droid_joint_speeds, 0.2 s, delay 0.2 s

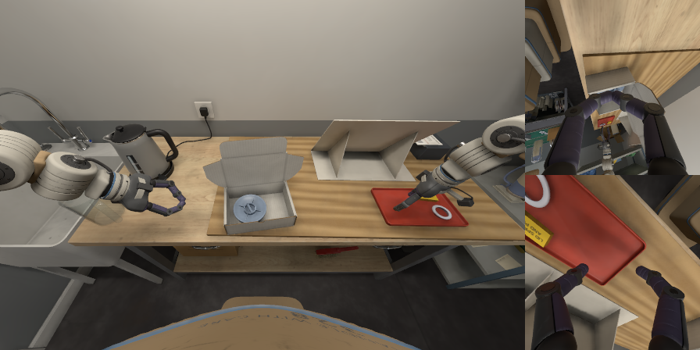R joints 84 63 -91 83 -74 -5 -17, 424 -481 98, 16 1 -99, -57 81 -9, 71, tips 0 -44 146, 0 44 147. L joints 57 66 -54 126 -66 -5 -32, 374 234 169, 30 -50 -81, 95 16 26, 0, tips 0 6 143, 0 -5 144. Torso joints 628. Base. Head 0 48. Camera 94 0 596, 67 0 -75, 0 -100 0

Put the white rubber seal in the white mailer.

[-0.04, 0.05, 0.04, -0.30, 0.02, 0.06, 0.21, 0.43, 0.000, 0.000, 0.000, 0.000, 0.000, 0.000, 0.00, 0.00, 0.00, 0.00, 0.00, 0.00, 0.00, 1.00, 0.000, -0.001, -0.002, 0.000, 0.001, -0.002, 0.000, 0.000, 0.000, 0.00, 0.00, 0.00]
